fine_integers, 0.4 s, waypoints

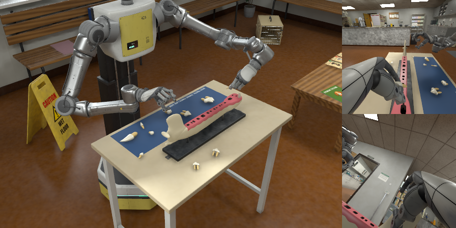R 541 -144 225, 83 28 -49, 48 10 87, 30, tips 14 19 122, 16 83 123, 7 47 80, -11 43 71. L 616 199 210, -49 -24 -84, -38 92 -4, 1, tips 18 -39 123, 19 -64 123, 7 -48 68, -11 -47 60. Base. Camera 1480 -1031 1064, -60 56 -57, 69 72 -1
54120,-14392,22516,13961,18361,11203,2992,1445,1875,12231,1629,8286,12346,662,4689,8036,-1084,4343,7137,61554,19868,21010,4893,-25286,2040,111,1770,-3879,12252,1861,-6400,12345,704,-4821,6769,-1076,-4709,6022,0,0,0

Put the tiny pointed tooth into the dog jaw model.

52351,-26166,17175,15651,21515,7696,2976,1424,1873,12231,1625,8298,12349,660,4690,8046,-1082,4343,7146,61421,23152,20126,3243,-29723,1316,35,1774,-4687,12021,1987,-5612,11967,704,-4823,6761,-1075,-4717,6024,6,-7,-1
